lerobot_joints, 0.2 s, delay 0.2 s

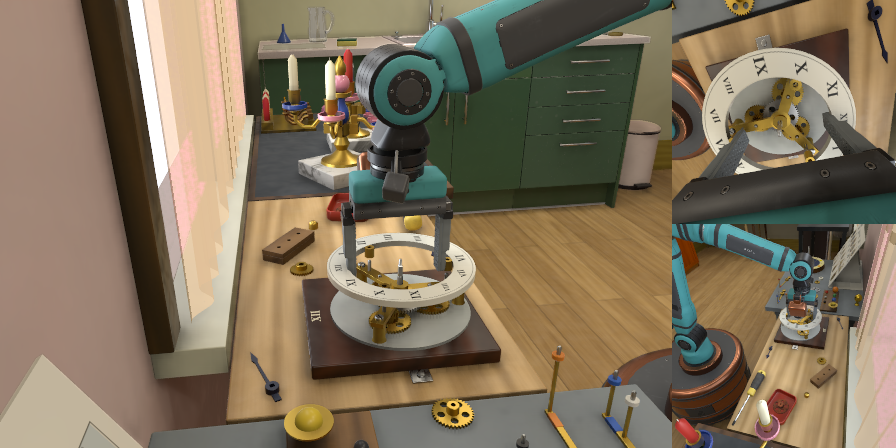R joints -25 6 104 0 69 94, 644 266 90, 0 0 -100, 93 36 0, 103. Camera 548 897 417, 24 -89 -39, -97 -25 -3
{"j1.pos": -24.6, "j2.pos": 6.2, "j3.pos": 104.4, "j4.pos": -0.2, "j5.pos": 69.4, "j6.pos": 93.6, "grip.pos": 94}

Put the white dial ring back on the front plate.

{"j1.pos": -24.5, "j2.pos": 6.3, "j3.pos": 104.7, "j4.pos": -0.3, "j5.pos": 69.1, "j6.pos": 93.5, "grip.pos": 100}
